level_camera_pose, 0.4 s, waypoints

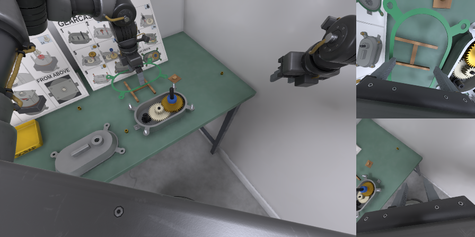R 308 340 360, 4 86 50, 100 0 -9, 41. L -184 503 552, 0 100 0, 56 0 -83, 99. Base. Head 11 57. Camera 595, 0 84 54, 100 0 0
R577585340504586550600500491041 L454626388500600500556500417099 B500500500 E500500

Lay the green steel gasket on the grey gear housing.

R577585340504587550600500491041 L465607374500600500557500418103 B500500499
